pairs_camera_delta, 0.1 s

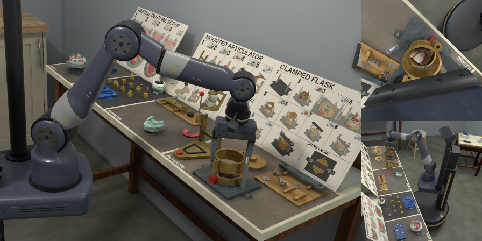R 141 110 1302, -11 91 40, -99 -9 -7, 89. Base. Camera 690, 10 -91 -41

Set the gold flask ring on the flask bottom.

position x=-1 y=+6 z=+3 grip=-10 | base forward=+0 left=+0 turn_left=+0.0
